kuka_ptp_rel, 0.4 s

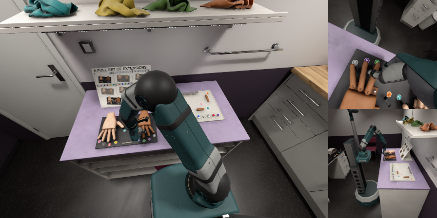R joints -41 35 115 31 -118, 414 256 53, 55 -23 -80, -75 28 -59, 0, tips 48 40 121, 21 47 122, 6 40 64. Torso joints 656. Base. Head -9 52. Camera 15 162 781, 61 -9 -78, -15 -99 0

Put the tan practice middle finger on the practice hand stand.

PTP_REL {A1 -0.15, A2 0.21, A3 0.02, A4 -0.23, A5 0.15}
